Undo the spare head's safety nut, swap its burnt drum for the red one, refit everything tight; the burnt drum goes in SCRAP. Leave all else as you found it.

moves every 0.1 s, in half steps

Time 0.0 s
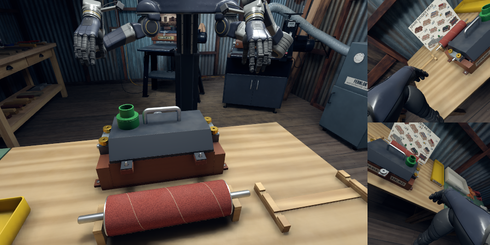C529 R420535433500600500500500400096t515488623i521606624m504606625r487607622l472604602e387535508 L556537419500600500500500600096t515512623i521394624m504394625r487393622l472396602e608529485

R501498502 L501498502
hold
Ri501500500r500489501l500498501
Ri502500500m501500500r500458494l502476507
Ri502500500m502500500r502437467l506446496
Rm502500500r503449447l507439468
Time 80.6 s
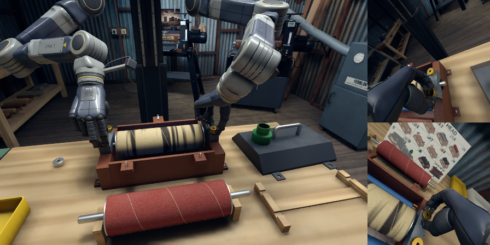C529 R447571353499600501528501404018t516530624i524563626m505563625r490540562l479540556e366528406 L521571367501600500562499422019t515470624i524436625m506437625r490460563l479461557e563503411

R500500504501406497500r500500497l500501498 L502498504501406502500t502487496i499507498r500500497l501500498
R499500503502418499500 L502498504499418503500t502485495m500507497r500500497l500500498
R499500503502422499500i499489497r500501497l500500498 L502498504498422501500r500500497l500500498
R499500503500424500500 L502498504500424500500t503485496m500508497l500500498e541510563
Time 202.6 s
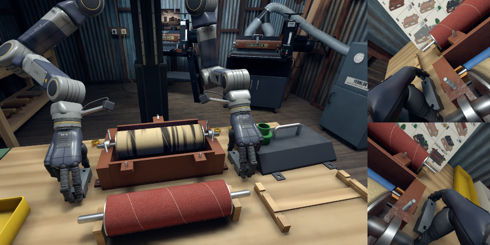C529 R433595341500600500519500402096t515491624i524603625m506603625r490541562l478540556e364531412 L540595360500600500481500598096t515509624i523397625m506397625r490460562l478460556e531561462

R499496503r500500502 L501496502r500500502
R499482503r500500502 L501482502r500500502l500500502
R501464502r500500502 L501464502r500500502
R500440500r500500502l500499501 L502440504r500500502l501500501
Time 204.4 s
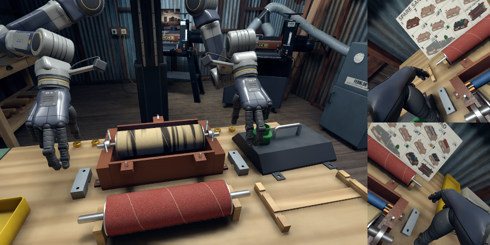C529 R433568341500600500519500402096t515489623i522603625m505604625r490539585l480537570e360520407 L540568360500600500481500598096t515509624i523397625m506397625r490460566l479461559e541557453

Ri499503499r496567537l492562536
Rr500549514l491559514
R501498502l497534496
Rr501509498l500513494
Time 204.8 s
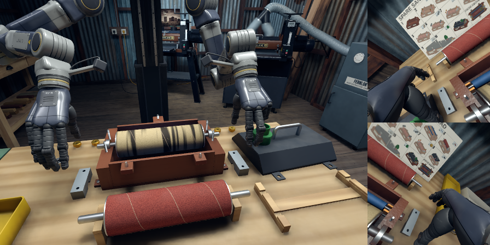C529 R433568341500600500519500402096t515488623i521606624m504606625r488600623l471597606e360520407 L540568360500600500481500598096t515509624i523397625m506397625r490460566l479461559e541557453

R502496504t500504501i500496501m500496500r500501499l501504498 L502496504499500503500t500493501i500506500m500505500
R510486513t500507502i500498501m500499500 L504486509498504510500t500486500i500513500m500512500
R523472522t500515503i500494502m500496500 L509478516496506521500t500487500i500512500m500512500
R543458538t500501500i500498500 L514468522493510534500t500489500i500511500m500512500
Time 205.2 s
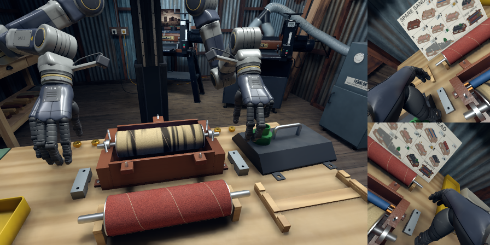C529 R435565343500600500519500402092t515496625i521603625m504604625r488601622l472601604e360520406 L540566362492600498484500599074t515497624i523409625m506407625r490460566l479461559e542557454

R564454550e528488459 L519462527489514544500t500487500i500512500m500512500
R582462555e548492446 L519460527487514550500t500493500i500512500m500512500
R595476556500498500500i500504499e565500440 L516462526485514550500t500495500i500504500m500505500
R602490555e583508441 L512466526484514551500t500497500i500503500m500505500
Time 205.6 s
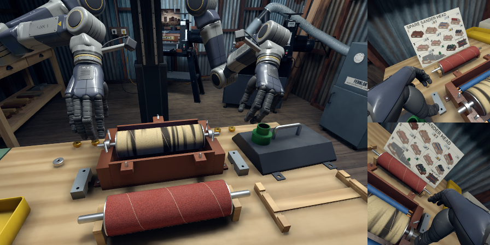C529 R452558354500600500519500402091t515493624i521597627m504601625r488601622l472601604e370518396 L543557367457590492493506600051t515487624i523422626m506420625r490460566l479461559e543557457

R603500552500498500500t500499500i500504499e594510445 L508470523484512551500
R599504550e599508451 L504472523481512550500t500499500m500501500
R593508546e597508463 L502472523479512551500t500492499i500506499m500504499r500500498l500500499
R577520535500498500500e580512477 L498472525479510551500t500496500i500503500m500502500r499500500l500501500
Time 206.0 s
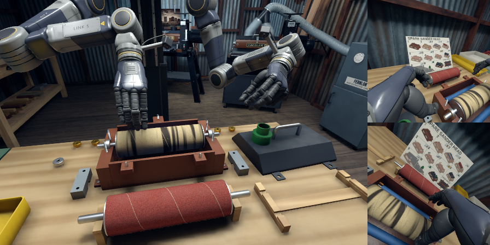C529 R474559365500600500520500402094t515492624i521601626m504601625r488601622l472601604e391520385 L543550371426565486498518598045t515483624i523424625m506423625r490460566l479461559e541558459

R557532525e559514491 L495472524478508549500t501488498i500505499m500506499r500499498l500500498
R537536514 L491472524478508547500t500503500i500497500m500498500r500500501l500500501
R521530508 L487472525480506544500
R507516506 L486476522485504535500
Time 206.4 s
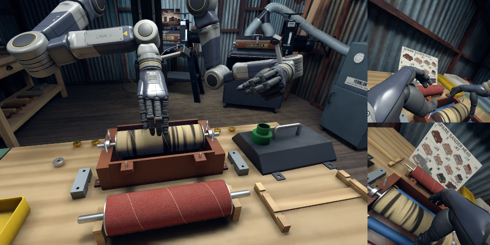C529 R484566368500600500521500402094t515492624i521601626m504601625r488601622l472601604e401524384 L541543377407532482493533594041t515480624i523425625m506424625r490460566l479461559e536560461

R499504503 L485482516489504525500
L491490509494502511500
hold
hold
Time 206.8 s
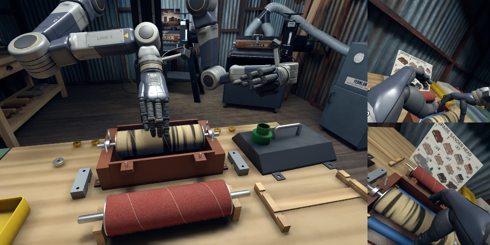C529 R484566368500600500521500402094t515492624i521601626m504601625r488601622l472601604e401524384 L540540378404521482491537593045t515483624i523423625m506423625r490460566l479461559e533561462

hold
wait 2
R496496502 L495498502
hold
R498498501
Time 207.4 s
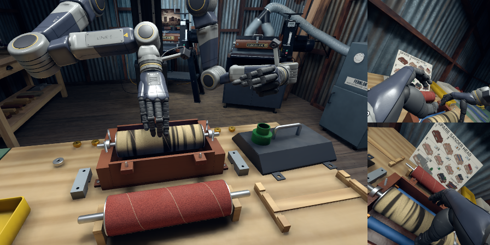C529 R484566368500600500521500402094t515492624i521601626m504601625r488601622l472601604e401524384 L539540378404521482491537593045t515483624i523423625m506423625r490460566l479461559e533561462

hold
hold
R499518503
R499538503
R496550502e494516511
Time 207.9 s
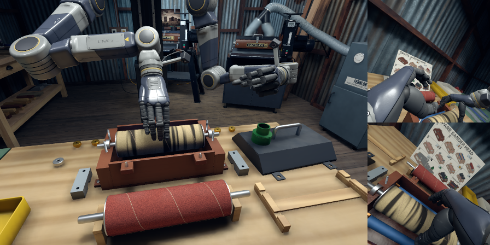C529 R484570368500600500521500402094t515492624i521601626m504601625r488601622l472601604e400526385 L539540378404521482491537593045t515483624i523423625m506423625r490460566l479461559e533561462

R496552502e493514510
R498548501
R498542501
R499524503
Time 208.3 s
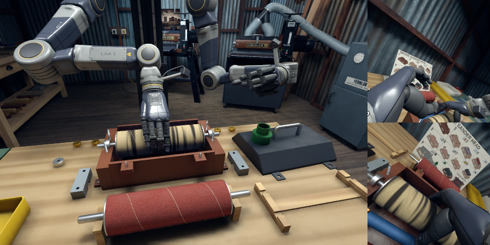C529 R484581368500600500521500402094t515492624i521601626m504601625r488601622l472601604e400529388 L539540378404521482491537593045t515483624i523423625m506423625r490460566l479461559e533561462

hold
hold
Rt500505500i500499500m500496500r500496500l500497502
Rt500506500i500498500m500495500l500496502
Rt500506500i500497500m500495500r500496500
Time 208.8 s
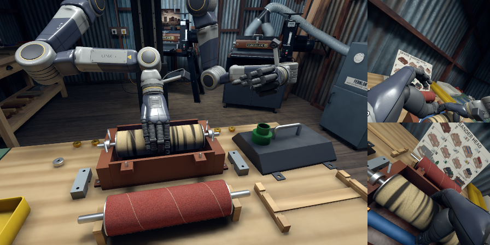C529 R484582368500600500521500402088t515496624i521600626m504598625r488598622l472598605e400530388 L539540378404521482491537593045t515483624i523423625m506423625r490460566l479461559e533561462

Rt500505500i500497499m500495500r500495500l500498501
Rt500506500i500497499m500495500l500497501
Rt500506500i500496500m500495500r500495500l500497501
Rt500506500i500494500m500495500r500495500
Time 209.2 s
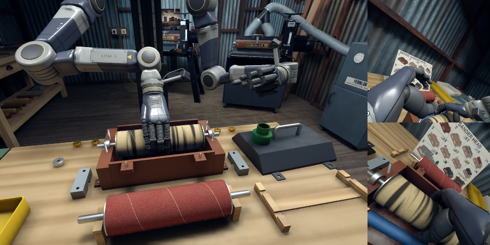C529 R484582368500600500521500402076t515503624i521595625m504592625r488593622l472594607e400530388 L539540378404521482491537593045t515483624i523423625m506423625r490460566l479461559e533561462

Rt500506500i500494500m500495500r500495500l500494502
Rt500501500i500495500m500495500r500495500l500489502
Ri500494500m499500500r499500500
Rt500511500m500498499r500499500l500498500
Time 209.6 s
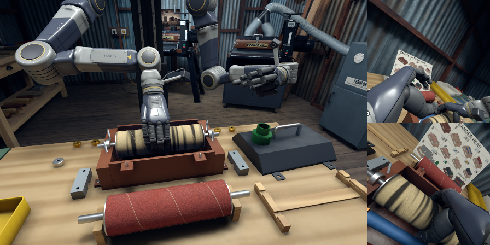C529 R484582368500600500521500402071t515503624i521589625m504589625r488589622l472586609e400530388 L539540378404521482491537593045t515483624i523423625m506423625r490460566l479461559e533561462

Rt502534496i500486500m500493499r500497500l500501500
Rt504552487i500477498m500487498r500494500
Rt504554484i499473497m500485498r500493500l500498501
R498496501t504554483i499470496m500482497r500492500l501494501
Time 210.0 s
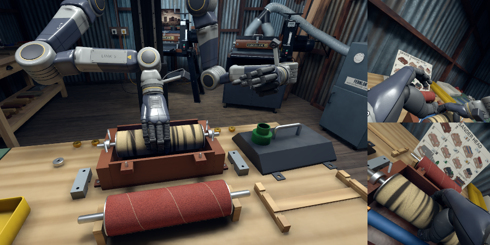C529 R484582368500600500521500402066t515508624i521589625m504589625r487589622l472589609e400530388 L539540378404521482491537593045t515483624i523423625m506423625r490460566l479461559e533561462

R497482499
R497468499
R500456500
R499456503e503480488
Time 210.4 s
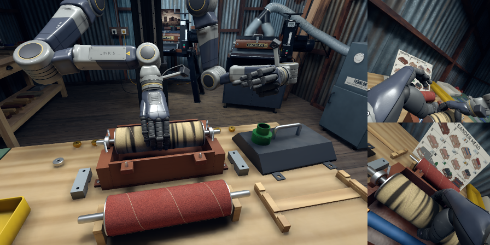C529 R484578368500600500521500402066t517508625i520589625m503588625r487588622l472587609e399529387 L539540378404521482491537593045t515483624i523423625m506423625r490460566l479461559e533561462

R500462504
hold
hold
hold
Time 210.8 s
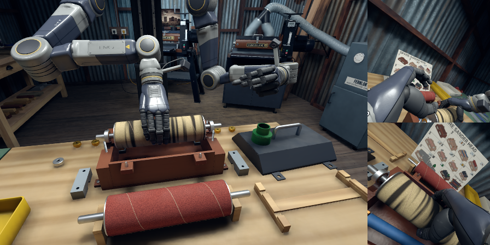C529 R484574368500600500521500402066t518508625i520589625m503588625r487588622l472586609e400527386 L539540378404521482491537593045t515483624i523423625m506423625r490460566l479461559e533561462

Rt500553483i500469496l501496501
hold
hold
hold
hold
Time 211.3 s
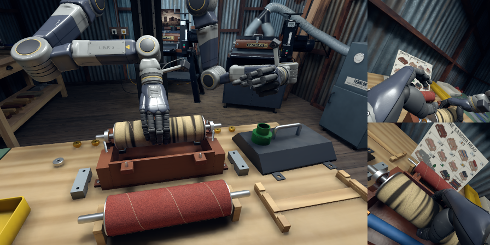C529 R484574368500600500521500402066t517508625i520589625m503588625r487588622l472586609e400527386 L539540378404521482491537593045t515483624i523423625m506423625r490460566l479461559e533561462

R496476502499498498500t499553483m501483498r501492499
R496458502500498496500
R494436501501498493500
R487424501502498490500e475482494 L495498502
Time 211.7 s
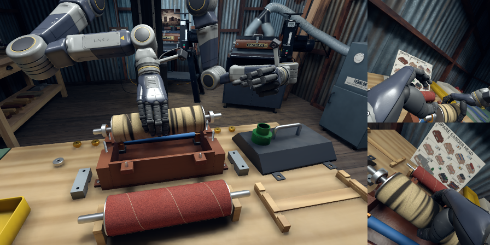C529 R484566368504600501522500403066t516508625i520589625m504588625r487588622l472587609e398525386 L539540378404521482491537593045t515483624i523423625m506423625r490460566l479461559e533561462

R466430498501498487500e447484504 L487500501
R445446494502496484500t499554483m501483497l501496501e420492523 L476502500
R425466490502496486500e403500542 L459506497
R421480490501498488500e403504552 L442510493
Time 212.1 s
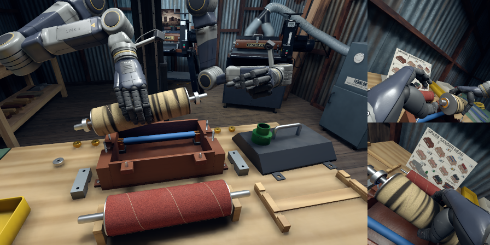C529 R471557366515599502524499403066t515508624i520588625m504588625r487589621l472587609e382524391 L533542377404521482491537593045t515483624i523423625m506423625r490460566l479461559e530562463

R436490494500498491500e427502546 L428512491
R459492497e455498531 L425514490
R482492499e479496512 L432514491
R498492501500500500500e496496500 L444510492
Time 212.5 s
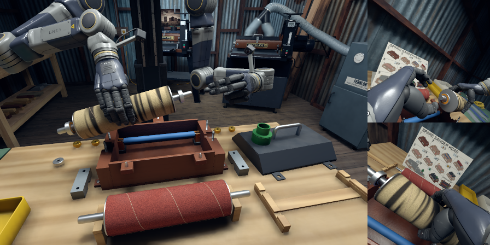C529 R464557364518598503525498403066t514508624i520588625m504588625r487589621l472588609e371524399 L517545374404521482491537593045t515483624i523423625m506423625r490460566l479461559e522563467

R502492504e500496496 L461508496
Re501496497 L475504498
L487502501
hold
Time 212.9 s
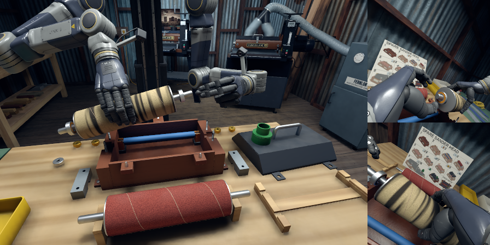C529 R464557365518598503525498403066t514508624i520588625m504588625r487589621l472588609e371524399 L512546373404521482491537593045t515483624i523423625m506423625r490460566l479461559e519563469

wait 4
R502492504 L502498505
hold
L502498504
hold
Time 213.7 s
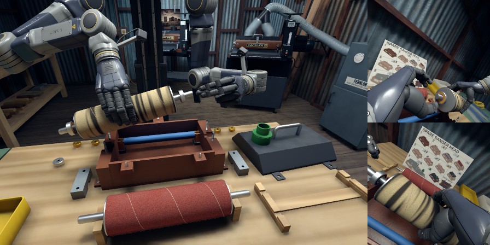C529 R464557365518598503525498403066t514508624i520588625m504588625r487589621l472588609e371525399 L513546373404521482491537593045t515483624i523423625m506423625r490460566l479461559e519563469

hold
L480502505500498500500
L461506506498494501500
L454508505498494501500
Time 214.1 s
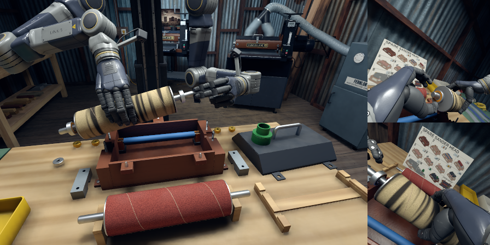C529 R464557365518598503525498403066t514508624i520588625m504588625r487589621l472588609e371525399 L508547374404520480488537592045t515483624i523423625m506423625r490460566l479461559e515563471

L455508503499494498500
Rt501553483i500470496l501496501 L462506499
L471504498
L484502498
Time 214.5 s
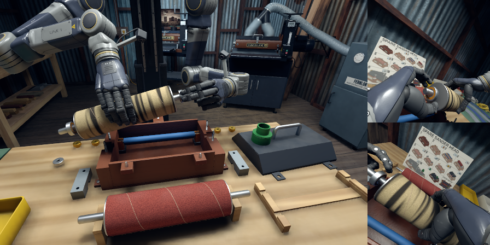C529 R464557365518598503525498403066t514508624i521588625m504588625r487589621l472588609e371525399 L500548373405521478487537592045t515483624i523423625m506423625r490460566l479461559e511562475

hold
hold
L500498504t500496500i500503500m500503500
Lt500488500i500511500m500511500
Li500511500
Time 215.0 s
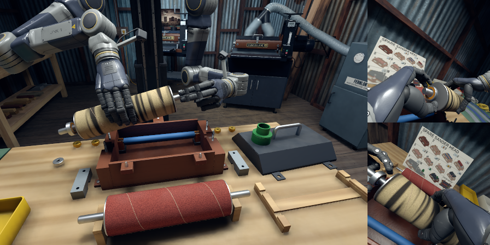C529 R464557365518598503525498403066t514508624i521588625m504588625r487589621l472588609e371525399 L500548373405521478487537592037t515479624i523427625m506427625r490460566l479461559e511562475

Lt500491500i500510500m500510500
Lt500495498i500500499m500499499r500500499l500500499
Lt502482495i499505498m500503498r500500497l500500497
Lt503471489i498510496m500508495l501500497
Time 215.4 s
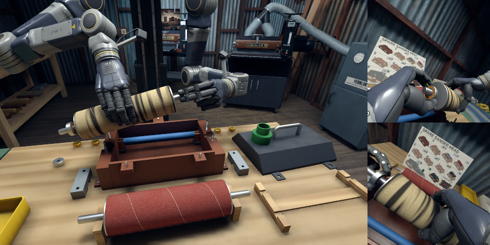C529 R464557364518598503525498403066t514508624i521588625m504588625r487589621l472588609e371525399 L500548373405521478487537592029t515474624i524430625m506431625r490460565l478461558e511562475

Lt503474491i498513497m500511496r500500497
Lt503472490i498517495m500514495r500500497l501499498
Lt502476492i498515496m500512496l501499498
Rt502553483l500497501 Lt501482494i499512497m500509497r500500497l500500498
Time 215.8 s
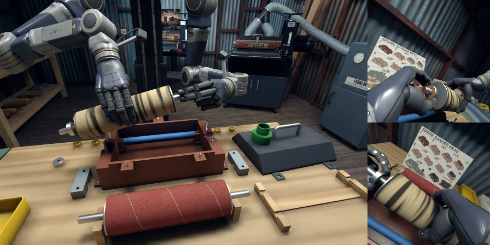C529 R464557364518598503525498403066t514508624i521588625m504588625r487589621l472588609e372525399 L499548373405521478487537592027t515473624i524431625m506432624r490460561l479460555e510562475

Lr500500497l500500498
Lt502481494l500500498
Lr500499498l500499498
hold
hold
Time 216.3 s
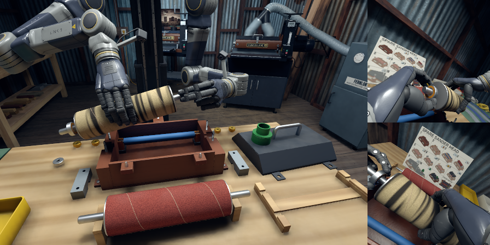C529 R464557365518598503525498403066t514508624i521588625m504588625r487589621l472588609e371525399 L500548373405521478487537592027t516474624i524431625m506432624r490459558l479459552e511562475

L503498503518496505500r499499499l500499499
L503498503537492510500
L504498505551488512500
L504496505561486514500t506477493i497512497m499511497r500499499
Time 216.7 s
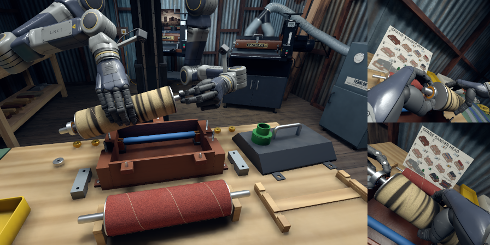C529 R464557365518598503525499403066t515508624i521588625m504588625r487589621l472588609e372525399 L500548373405521478480513597027t511474623i525432625m507431624r490459557l478458551e509562476

L506496504564486515500t509474492i497513497m499513496
L506498504566486514500t510471490i497515496m499512496r500499499
L506498504566486516500i497516495r500499499
L508498503566484516500t511472490
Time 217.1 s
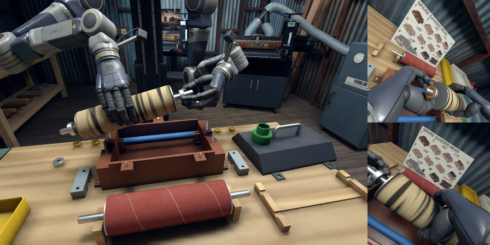C529 R464557365518598504525499403066t515508624i521588625m504588625r487589621l472588609e372524398 L500548373405520478472464589026t511472623i525431625m506433625r490458556l478458551e513563474

L506498504568484515500
L505498502568486515500
Rr501492500l501498500 L505496502566486514500e577492437
L503496503566486514500t510473490i497522494m500507498
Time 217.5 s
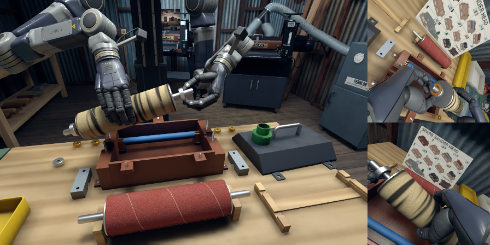C529 R464557364518598503524499403065t519509624i520589625m503589626r487588622l472586610e372525398 L501548373405521477470423556001t517457619i522440623m505444621r490457556l478458551e526562463

Rt497552483i501468496m501482497r501492500 L503498503568488515500t501485494i499511497m500505499
L500498504566488516500t499492497
L500498504564488515500t496520507i502495502m501491505r500502510l501503508
L499498503541492508500t497524508m501490505
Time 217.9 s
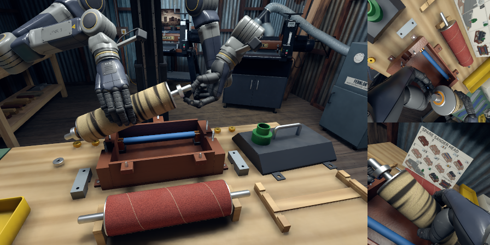C529 R464557364519598503524498403066t516509624i520589625m503589626r487589622l472587609e371525399 L502548373405521477477403509000t517452618i523442623m506446621r490458558l479459553e538558450

L499498503514498502500t497526507i501495502
Lt499519504r500500502
Rt500552483m501481496r501492500l500498500 L500498504500500500500t500512502r500500501
R499492503 Lt501508501
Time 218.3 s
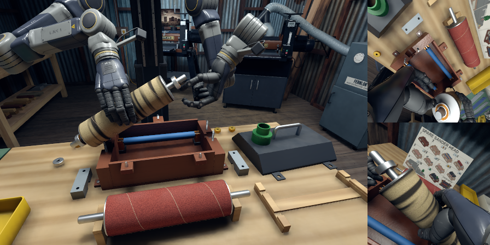C529 R464556365519598503525498403065t515509624i521589625m503589626r488590622l473586609e371525399 L502548373405521477478403502023t514475626i524437625m506438625r490459565l479461559e539557448

Li500499500m500498500
Lt502513499i500490500m500490500
Rl500497500 Lt502520498i500485500m500485500
Lt502520498i500487500m500487500
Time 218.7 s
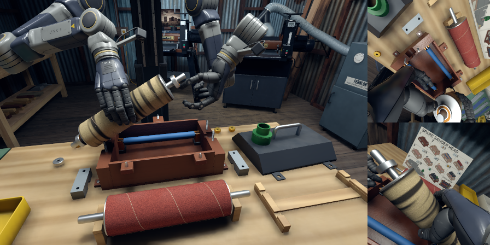C529 R464556365519598503525498403065t515509624i521588625m503589626r488590622l472585609e371525399 L502548373405522477477403502039t515482625i524429626m506429625r490459566l479461559e539557448

Lt501517498
hold
Rt501552483i500470496l501500500 Lt500509499
Lt500498501
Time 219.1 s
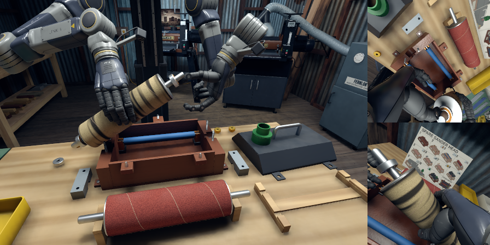C529 R464556365519598503524498403065t514508624i521588625m503589626r488589622l472585609e371525399 L502548373405521477478403502058t516494623i524422625m506422625r490459566l479461559e539557448

Lt499496501
Rl500498501 Lt499495501
Lt500495500
Lt500496500
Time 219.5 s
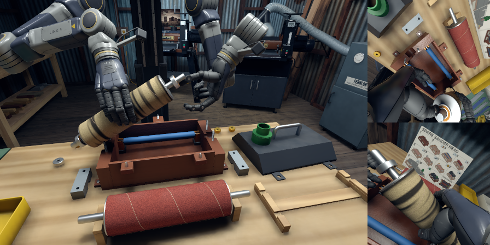C529 R464557365518598503525499403065t514508624i521588625m503589626r488589622l472585609e371525399 L502548373405521477478403502052t515488624i524422625m506421625r490459566l479461559e539557448

Lt500497500
L507496506t501497500
L519494509
L530492508e524492505
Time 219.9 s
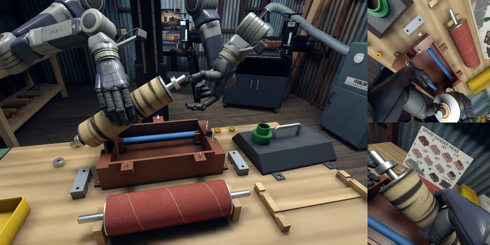C529 R464557365518598503525498403065t514508624i521588625m503589626r488589622l472585609e371525399 L504547373405521477478403502048t515485624i524422625m506421625r490459566l479461559e539557448

L535492510e534490507
L535492510e534490507
L529492511e532490508
L519494509e522492505
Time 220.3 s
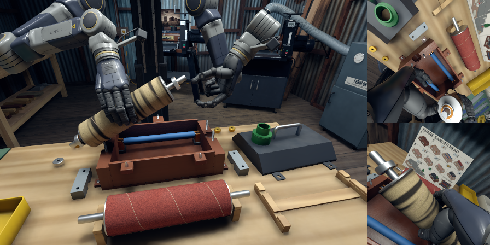C529 R464557365518598503525498403065t514508624i521588625m503589626r488589622l472585609e371525399 L511546375405521477478403502048t515484624i524422625m506421625r490459566l479461559e546555450

hold
hold
hold
R499492503499500498500
R499492503500500500500 L501498502495502498500
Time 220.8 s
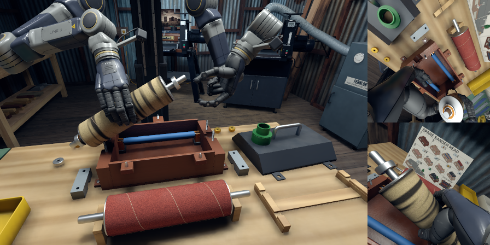C529 R464557365519598503525498403065t514508624i521588625m503589626r488589622l472585609e371525399 L512546375405521477478403502048t515484624i524422625m506421625r490459566l479461559e547554450

R502492504500500504500t503553483l499498500 L501498502478506495500e506502519
R502492504497500508500 L501500502459510492500
R504492505497502512500 L501500502440514488500
R504492505497502517500 L500498500427518485500
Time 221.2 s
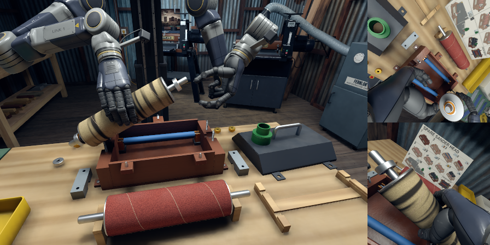C529 R464557365513599502524499403065t514508624i521588625m504589626r488590622l472585609e374523396 L512546375405521478473409532048t515484624i524422625m506421625r490459566l479461559e543558457

R503492503495502522500 L500496500422518483500
R503492503495502524500 L500498500422518483500
R504492505496502521500 L503500501422518483500
R504492505495502518500 L503500501422520483500
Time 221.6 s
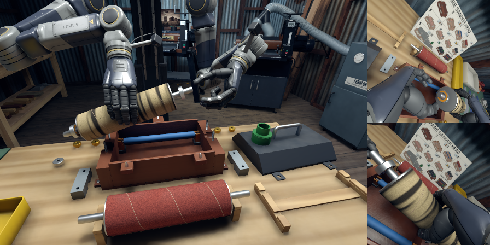C529 R465557365497600499523500403065t515508624i521588625m504589626r488589622l472585609e383520388 L512546374404521479471447580048t515484624i524422625m506421625r490459566l479461559e526563468

R503492503495502513500 L501498502420520483500
R501492502497500508500 L501498502421520485500
L498500501421518485500
L500500500425516485500
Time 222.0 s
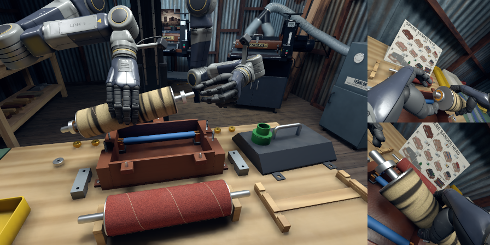C529 R465557365491600497523499403065t515508624i521588625m504589626r488589622l472585609e386518386 L513546374404520481482505598048t515484624i524422625m506421625r490459566l479461559e517563471

L501500502441514487500
L501498502458510490500
L501498502479504496500
hold
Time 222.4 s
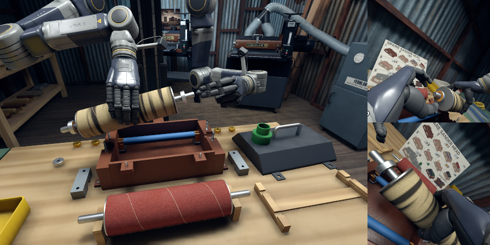C529 R465557365491600497523499403065t515508624i521588625m504589626r488589622l472585609e386518386 L513546373404520482490537592048t515484624i524422625m506421625r490459566l479461559e520563470

hold
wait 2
Rm501481496r499492500l501498500
L497498503
hold
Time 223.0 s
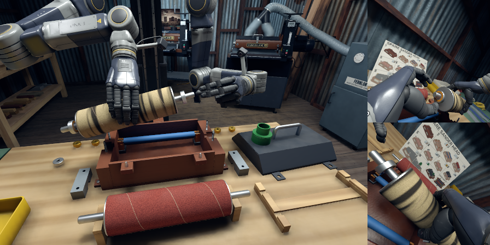C529 R465557365491600497523499403065t515508624i521588625m504589626r487589622l473585609e386518386 L513546373404520482490537592048t515484624i524422625m506421625r490459566l479461559e520563470

L498500505
hold
hold
L482502499500502500500t500499500i500501500
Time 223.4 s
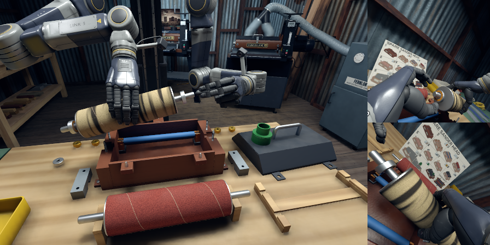C529 R465557365491600497523499403065t515508624i521588625m504589626r487589622l473585609e386518386 L512546373404520482490537592048t515484624i524422625m506421625r490459566l479461559e519563470

L465504496t500493500i500504500m500503500r500500499
L458506495t500499500i500501500m500502500r500501500
L461506496t500492499i500504499m500504499r500500499
L465506496t499503500i500499500m500499500r500500501
